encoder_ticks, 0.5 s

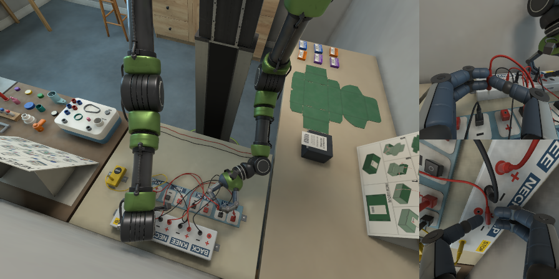R joints -18 40 35 -11 -107 -13, 604 -74 53, 11 -1 -99, 84 54 9, 17, tips 0 -18 129, 12 16 131, -12 17 131. L joints 10 -16 80 102 -64 -32, 509 151 124, 98 -19 2, -19 -98 -6, 0, tips 0 8 126, 12 -8 130, -12 -9 130. Torso joints 735. Base. Camera 664 124 810, -52 -10 -85, -28 96 6
1838,2498,2442,1917,827,1902,17,0,-18,129,12,16,131,-12,17,131,2166,1866,2963,3208,1325,1689,0,0,8,126,12,-8,130,-12,-9,130,735,0,0,2048

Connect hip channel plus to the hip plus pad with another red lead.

1839,2491,2455,1917,822,1902,17,0,-18,129,12,16,131,-12,17,131,2166,1866,2963,3209,1324,1689,0,0,-7,113,12,6,120,-12,6,120,735,0,0,2048
